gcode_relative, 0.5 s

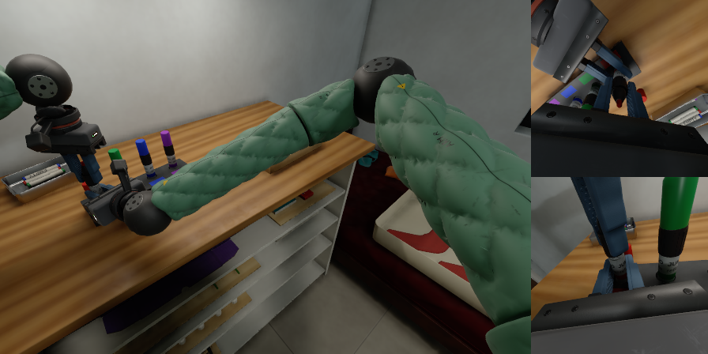R 608 399 57, 53 83 -17, 85 -53 0, 20. L 606 397 104, 0 0 -100, 6 100 0, 24. Base. Camera 148 5 438, 80 -1 -59, -1 -100 0

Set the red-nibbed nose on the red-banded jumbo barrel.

T1 G91 G1 X0.0 Y0.0 Z0.0 A0.0 B0.0 C0.0 S0.5
T2 G91 G1 X0.0 Y0.0 Z-0.3 A-0.1 B0.1 C-58.6 S0.5
